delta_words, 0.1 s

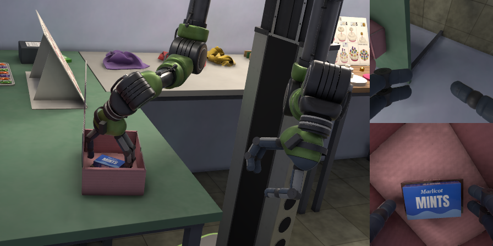R -131 610 1145, 3 99 10, 94 0 -35, 97, tips 0 -57 145, 12 57 147, -12 57 147. L 203 448 812, -57 82 10, 42 39 -82, 45, tips 0 32 130, 12 -30 131, -12 -31 131. Base. Camera 650, 5 38 92, 99 -13 0

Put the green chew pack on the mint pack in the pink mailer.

R up 1 open 4t500498500i500502500m500502500 L right 0 open 1t500500500i500500500m500500500 B500500500
